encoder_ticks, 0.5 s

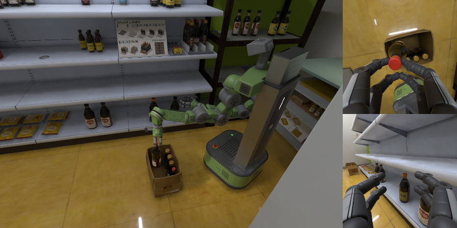R joints -52 -13 39 76 99 38 -32, 543 193 566, 93 36 0, 36 -93 1, 64, tips 18 -40 146, 18 40 147, -18 40 147, -18 -40 147. L joints 70 15 81 14 56 -143 129, 257 674 549, 0 -1 -100, 79 -61 0, 21, tips 18 8 146, 18 -28 146, -18 -5 145, -18 5 145. Torso joints 253. Base. Camera -497 1189 1489, 61 -51 -60, -62 -78 3
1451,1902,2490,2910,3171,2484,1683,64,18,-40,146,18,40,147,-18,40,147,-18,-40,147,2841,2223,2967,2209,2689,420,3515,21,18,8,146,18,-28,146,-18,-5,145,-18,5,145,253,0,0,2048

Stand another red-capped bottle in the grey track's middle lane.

1466,2059,2328,2788,3000,2403,1938,64,18,-40,147,18,40,147,-18,40,147,-18,-40,147,2703,2230,2950,2232,2705,400,3448,6,18,-13,134,18,5,133,-18,23,128,-18,-24,127,252,0,0,2048
